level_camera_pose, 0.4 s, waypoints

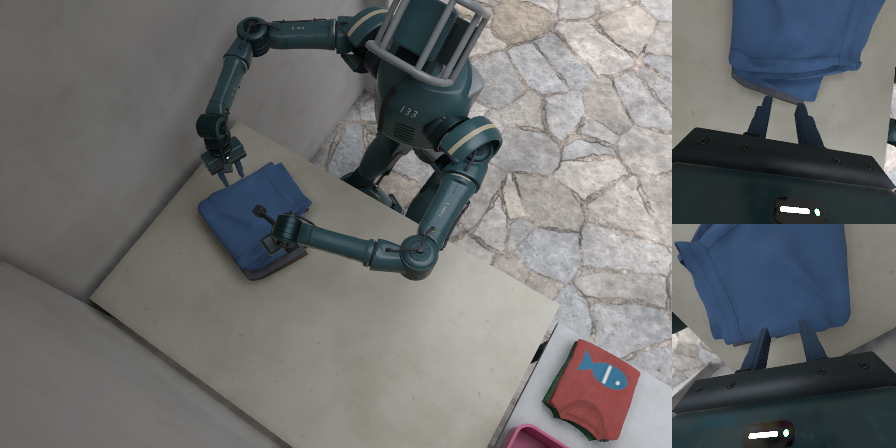R -347 1355 710, 7 98 -19, -81 -5 -58, 40. L -198 1329 502, -21 95 22, 80 4 59, 33. Base. Camera 1498, -4 92 38, 100 4 0
R413839428507598481419495442040 L451832376479595522580504559033 B500500500

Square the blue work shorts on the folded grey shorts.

L432843374478596515580509560009
